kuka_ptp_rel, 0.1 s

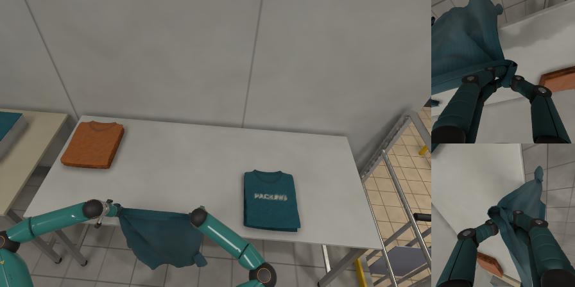R joints 113 75 -71 107 80 -76 -108, 605 -204 149, 46 7 -88, -87 21 -44, 0, tips 0 -4 142, 12 4 143, -12 6 144. L joints 121 72 -79 108 -102 76 136, 604 182 153, 49 -1 -87, 31 94 16, 0, tips 0 10 144, 12 -2 145, -12 -1 147. Torso joints 373. Base. Camera 6 -286 1332, 67 3 -74, 8 -100 4

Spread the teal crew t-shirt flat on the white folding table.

R: PTP_REL {A1 -0.62, A2 -1.83, A3 -0.54, A4 -3.20, A5 -0.72, A6 1.15, A7 -1.43}
L: PTP_REL {A1 0.09, A2 -1.60, A3 -1.82, A4 -3.88, A5 0.58, A6 -2.19, A7 -2.02}
